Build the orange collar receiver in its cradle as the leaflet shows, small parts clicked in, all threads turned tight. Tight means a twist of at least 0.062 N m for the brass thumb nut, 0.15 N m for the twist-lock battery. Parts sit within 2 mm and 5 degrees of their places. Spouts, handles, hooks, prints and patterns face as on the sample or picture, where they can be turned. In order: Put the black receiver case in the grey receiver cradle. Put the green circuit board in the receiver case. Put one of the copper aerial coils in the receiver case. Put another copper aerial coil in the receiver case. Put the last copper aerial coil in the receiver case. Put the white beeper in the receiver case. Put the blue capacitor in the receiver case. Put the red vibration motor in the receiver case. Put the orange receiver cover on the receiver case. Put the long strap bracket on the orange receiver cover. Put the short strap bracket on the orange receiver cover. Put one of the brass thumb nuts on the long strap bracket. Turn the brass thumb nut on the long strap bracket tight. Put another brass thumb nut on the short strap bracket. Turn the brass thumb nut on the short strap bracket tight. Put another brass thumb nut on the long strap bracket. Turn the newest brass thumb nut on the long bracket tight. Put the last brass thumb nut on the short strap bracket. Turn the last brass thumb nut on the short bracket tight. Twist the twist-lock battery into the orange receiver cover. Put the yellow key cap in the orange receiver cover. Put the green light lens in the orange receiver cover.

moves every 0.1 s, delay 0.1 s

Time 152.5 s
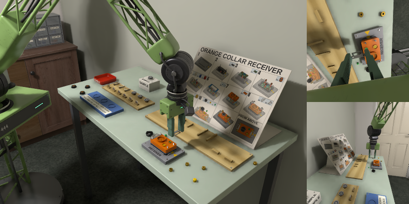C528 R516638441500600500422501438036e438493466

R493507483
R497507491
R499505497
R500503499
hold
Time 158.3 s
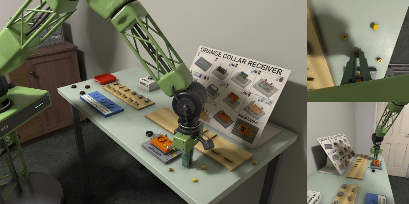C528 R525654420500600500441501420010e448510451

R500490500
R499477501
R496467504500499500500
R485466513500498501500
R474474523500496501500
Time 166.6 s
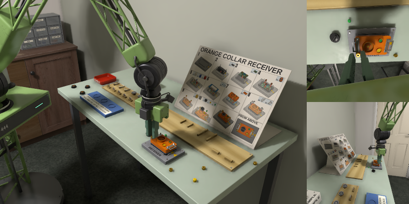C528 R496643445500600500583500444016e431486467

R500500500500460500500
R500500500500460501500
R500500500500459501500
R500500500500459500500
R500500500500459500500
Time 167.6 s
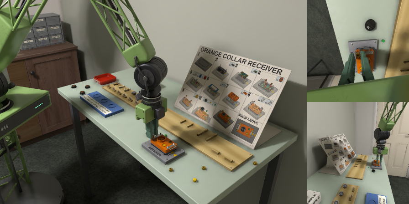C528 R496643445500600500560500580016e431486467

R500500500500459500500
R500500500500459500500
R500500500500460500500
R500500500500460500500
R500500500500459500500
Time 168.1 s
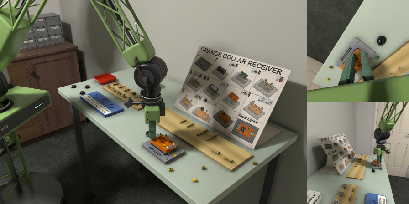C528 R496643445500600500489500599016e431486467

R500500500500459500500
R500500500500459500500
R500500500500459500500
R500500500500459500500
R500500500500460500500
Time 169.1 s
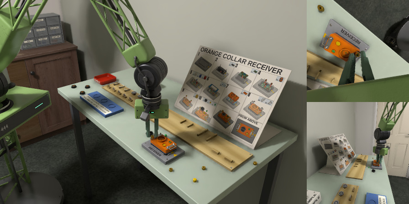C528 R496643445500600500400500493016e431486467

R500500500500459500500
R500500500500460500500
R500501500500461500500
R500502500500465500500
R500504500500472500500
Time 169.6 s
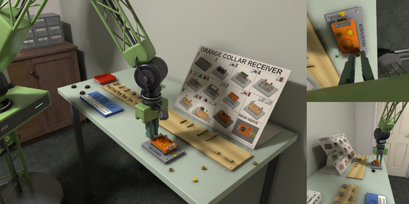C528 R496643445500600500431500427016e432486467

R500503500500484499500
hold
hold
hold
R500500500500500500484
hold
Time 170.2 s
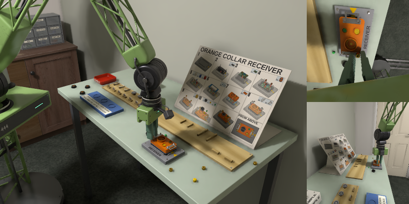C528 R496644445500600500447500415016e432487466

hold
hold
R500500500500503500500
R500500500500516500500
R500500500500531500500
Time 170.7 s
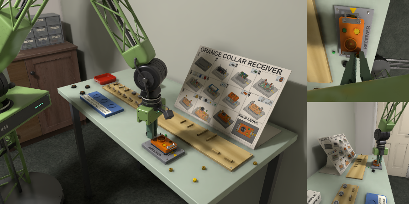C528 R496644445500600500446500416010e432487466

R500500500500538501500
R500500500500539501500
R500500500500539500500
R500500500500540500500
R500500500500540500500
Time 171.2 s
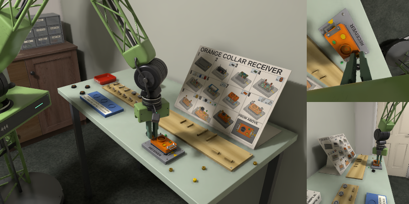C528 R496644445500600500406500467010e432487467

R500500500500539500500
R500500500500539500500
R500500500500539500500
R500500500500539500500
R500500500500539500500
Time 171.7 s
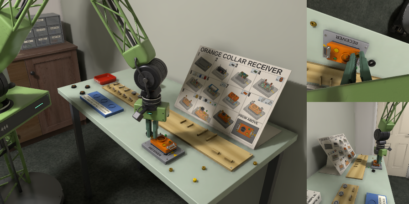C528 R496644445500600500408500539010e432487467

R499500500500540500500
R499500500501540500500
R499500500501539500500
R499500500500539501500
R499500501500539501500
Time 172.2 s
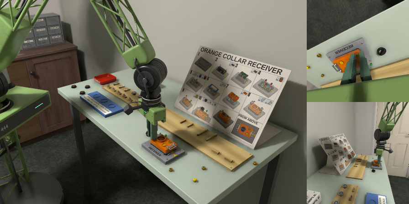C528 R496644445501600500458500591010e432487466

R499500501500539500500
R499500501500539500500
R499500501501540500500
R499500501501540500500
R499500501501539500500
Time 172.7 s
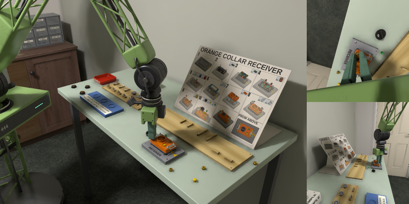C528 R496644445501600499530500595010e432487467

R500500501501539501500
R500500501501539501500
R500500501500539500500
R499500501500539500500
R499500501501539500500
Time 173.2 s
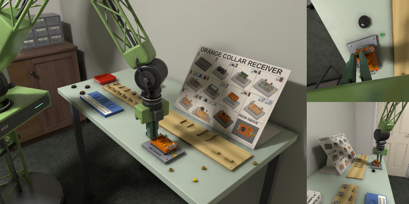C528 R496644445500600499586500551010e432487467

R500500501501540500500
R500500501500540500500
R500500501500539500500
R500500501500539500500
R500500501500539500500
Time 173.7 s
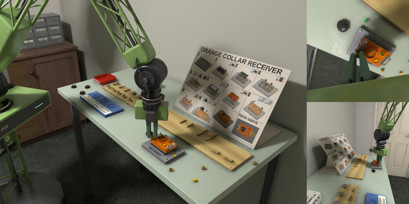C528 R496644445500600500598500480010e432487467

R500500501500539500500
R500500500501539500500
R500500500501539500500
R500500500500540500500
R500500501499540500500
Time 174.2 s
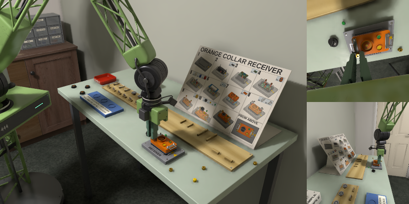C528 R496644445500600500559500420010e432487466

R500500500500539500500
R500500500500539500500
R500500500500537500500
R500500501500523500500
R500500500
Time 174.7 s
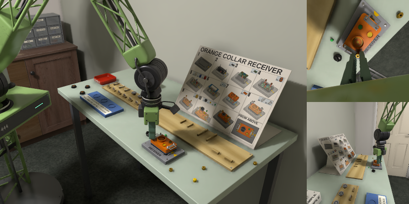C528 R496644445500600500491500400010e432487467

R500500500500501500500
hold
hold
R500500500500500500510
R500500500500500500505
hold
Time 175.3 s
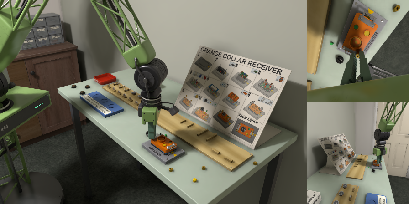C528 R496644445500600500484500401011e432487467

hold
R500499500500498500500
R500497500500489500500
R500496500500478500500
R500498500500468500500
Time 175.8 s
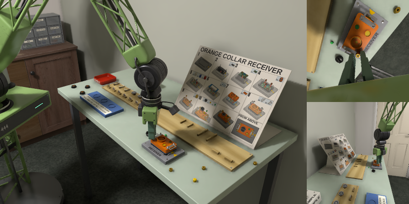C528 R496644445500600500490500400015e432487467

R500499500500462500500
R500500500500460500500
R500500500500459500500
R500500500500459500500
R500500500500459500500
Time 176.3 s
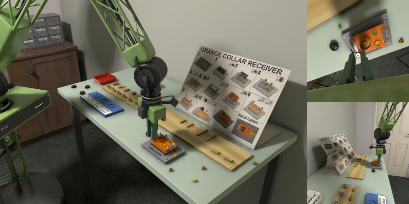C528 R496643445500600500556500417015e431486467

R500500500500460500500
R500500500500460500500
R500500500500459500500
R500500500500459500500
R500500500500459500500
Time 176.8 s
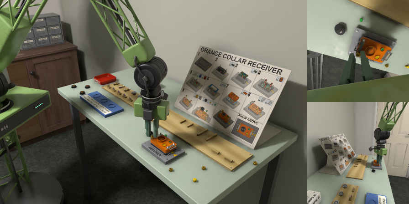C528 R496643445500600500598500478015e431486467

R500500500500459500500
R500500500500459500500
R500500500500460500500
R500500500500460500500
R500500500500459500500
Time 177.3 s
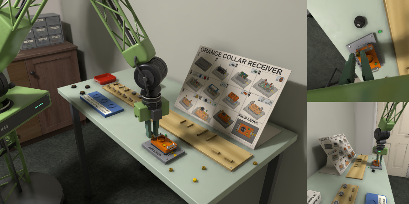C528 R496643445500600500586500552015e431486467

R500500500500459500500
R500500500500459500500
R500500500500459500500
R500500500500460500500
R500500500500460500500
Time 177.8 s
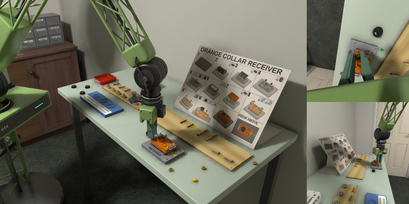C528 R496643445500600500526500597015e431486467

R500500500499459500500
R500500500499459500500
R500500500500459500500
R500500499500459500500
R500500500500459500500
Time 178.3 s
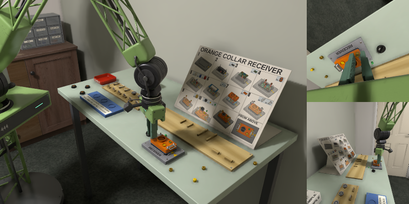C528 R496643445500600500452500588015e431486467

R500500500500460500500
R500501500500460500500
R500500500500459500500
R500500500500459500500
R500500500500459500500
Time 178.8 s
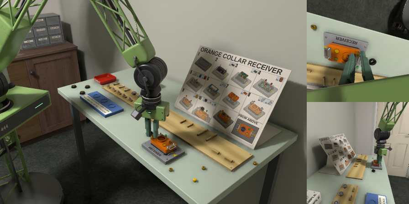C528 R496643445500600500405500530015e431486467

R500500500500459500500
R500500500500460500500
R500500500500460500500
R500500500500459500500
R500500500500460500500
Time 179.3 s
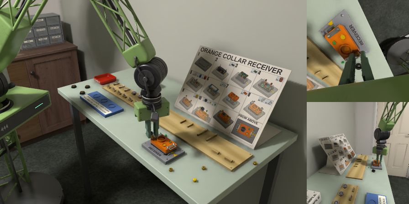C528 R496643445500600500410500457015e432486467

R500502500500465500500
R500504500500472500500
R500503500500484500500
hold
hold
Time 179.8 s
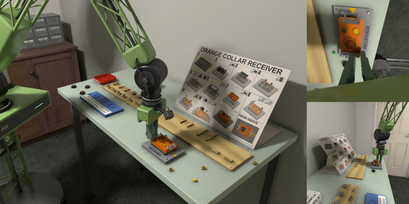C528 R496644445500600500447500415015e432487466

hold
R500500500500500500484
hold
hold
hold
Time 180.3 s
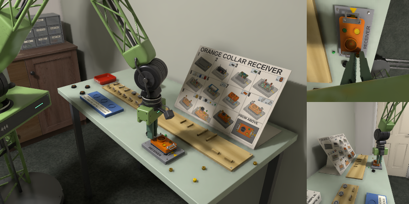C528 R496644445500600500448500415010e432487466

R500500500500503500500
R500500500500516500500
R500500500500531500500
R500500500500538500500
R500500500500539500500
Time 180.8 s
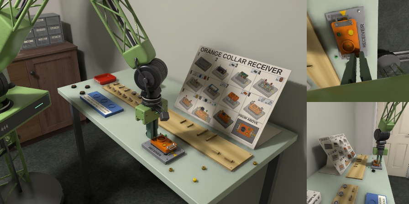C528 R496644445500600500424500435010e432487466

R500500500500539500500
R500500500500540500500
R500500500500540500500
R500500500500537500500
R500500500500528500500
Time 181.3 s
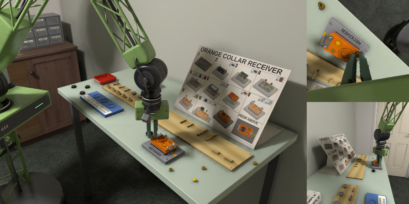C528 R496644445500600500400500503010e432487466

R500500500500519500500
R500500500500514500500
R500500500500513500500
R500500500500513500500
R500500500500514500500
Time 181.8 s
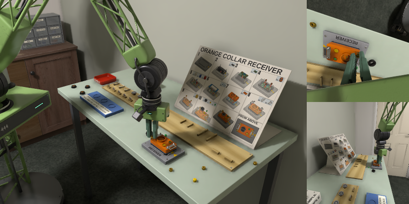C528 R496644445500600500407500536010e432487466

R500500500500523500500
R500500500500534500500
R500500500500539500500
R499500500500539500500
R499500500500539500500
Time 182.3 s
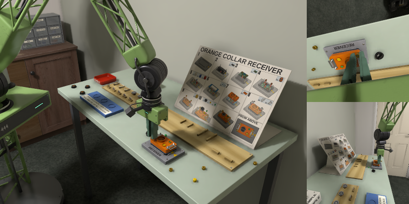C528 R496644445500600500439500579010e432487467

R499500500500539500500
R499500500500539501500
R499500500500539501500
R500500501501540500500
R499500501500540500500
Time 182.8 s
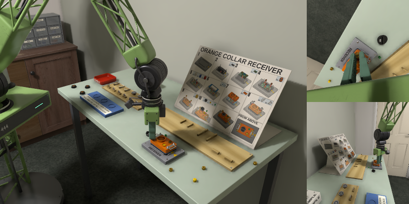C528 R496644445500600500508500600010e432487467

R499500501500539500500
R499500501501539500500
R499500501501539500500
R500500501501539501500
R500500501500539501500
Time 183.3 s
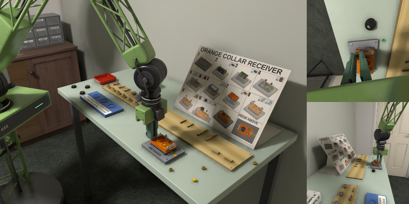C528 R496644445501600500573500569010e432487467

R500500501500539500500
R499500501500540500500
R499500501501540500500
R499500501501539500500
R500500501500539500500
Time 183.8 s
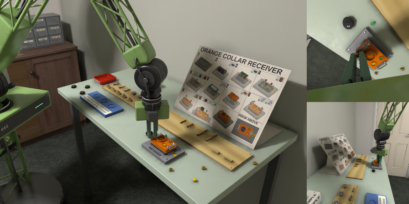C528 R496644445500600500600500502010e432487467

R500500501500539500500
R500500501501539500500
R499500500501539500500
R500500500500539500500
R500500501500539500500
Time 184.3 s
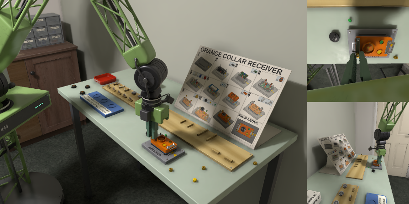C528 R496644445500600500576500435010e432487466

R500500501500540500500
R500500500500540500500
R500500500500539500500
R500500500500539500500
R500500500500536500500
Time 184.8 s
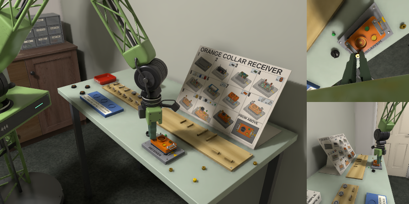C528 R496644445500600500512500401010e432487467

R500500500500523500500
hold
hold
R500500500500500500500
R500500500500500500510
R500500500500500500506
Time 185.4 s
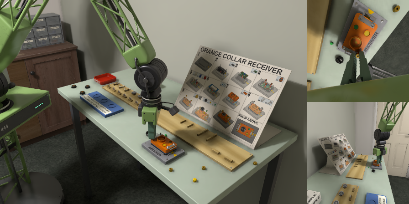C528 R496644445500600500484500401010e432487467

hold
hold
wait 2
R500498500500489500500
R500496500500477500500
R500496500500468500500
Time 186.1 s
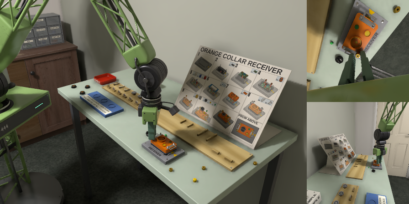C528 R496644445500600500490500400016e432487467

R500499500500463500500
R500500500500460500500
R500500500500460500500
R500500500500460500500
R500500500500460500500
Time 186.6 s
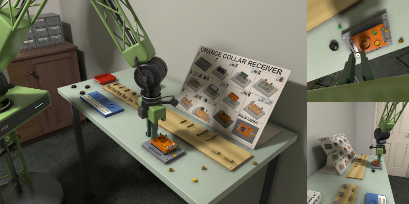C528 R496643445500600500555500416016e431486467

R500500500500460500500
R500500500500460500500
R500500500500460500500
R500500500500460500500
R500500500500460500500
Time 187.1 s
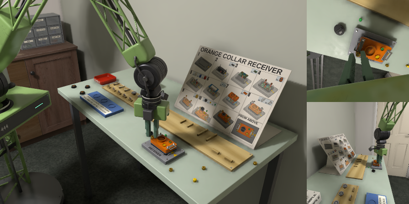C528 R496643445500600500597500476016e431486467

R500500500500460500500
R500500500500460500500
R500500500500460500500
R500500500500460500500
R500500500500460500500
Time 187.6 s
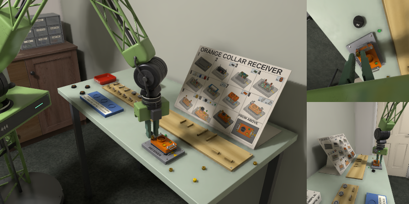C528 R496643445500600500587499549016e431486467

R500500500500460500500
R500500500499460500500
R500500500499460500500
R500500500500460500500
R500500500500460500500
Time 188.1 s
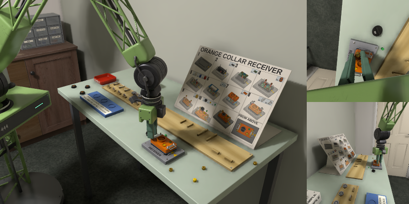C528 R496643445500600500531500595016e431486467

R500500500500460500500
R500500500500460500500
R500500500500460500500
R500500500500460500500
R500500500500460500500
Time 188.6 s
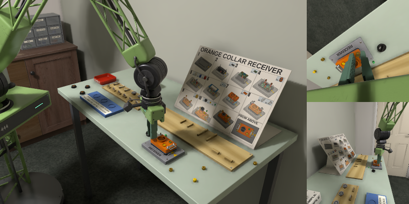C528 R496643445500600500458500591016e431486467

R500500500500460500500
R500500500499460500500
R500500500499460500500
R500500500500460500500
R500500500500460500500
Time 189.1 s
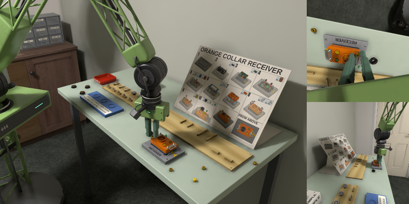C528 R496643445500600500407500537016e431486467

R500500500500460500500
R500500500500460500500
R500500500500461500500
R500502500500466500500
R500504500500473500500
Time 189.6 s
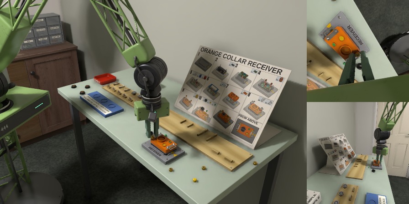C528 R496643445500600500407500464016e431486467

R500504500500484500500
hold
hold
hold
R500500500500500500484
